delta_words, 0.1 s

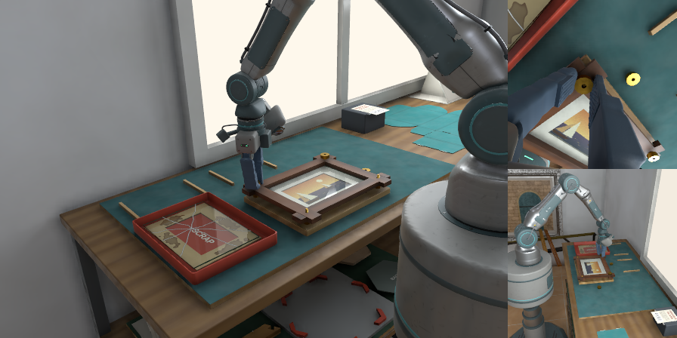R -23 486 1030, 2 100 6, 28 -6 96, 23. Base. Camera 557, -2 40 91, 100 6 0

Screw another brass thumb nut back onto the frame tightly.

R right 1 away 1 tipaway 0 open 11 B500500500
